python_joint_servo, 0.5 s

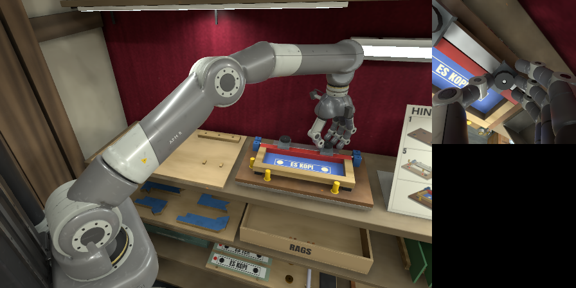R joints -6 54 -16 45 -15 95 -24, 802 -6 98, 5 0 -100, 98 -18 5, 33, tips 0 -29 175, 30 27 177, 0 27 178, -30 26 177. Torso joints 628. Camera 116 -448 582, 42 73 -54, 85 -52 -5
arm.servo_j([-0.105, 0.946, -0.283, 0.784, -0.270, 1.662, -0.419])
arm.gripper.move(0.033)
arm.move_thumb(0.000, -0.029, 0.175)
arm.move_index(0.030, 0.027, 0.177)
arm.move_middle(0.000, 0.027, 0.178)
arm.move_ring(-0.030, 0.026, 0.177)
torso.move(0.628)

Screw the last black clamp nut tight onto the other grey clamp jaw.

arm.servo_j([-0.126, 0.933, -0.325, 0.814, -0.233, 1.648, -0.429])
arm.gripper.move(0.013)
arm.move_thumb(0.000, -0.004, 0.167)
arm.move_index(0.030, 0.013, 0.174)
arm.move_middle(0.000, 0.009, 0.173)
arm.move_ring(-0.030, 0.012, 0.174)
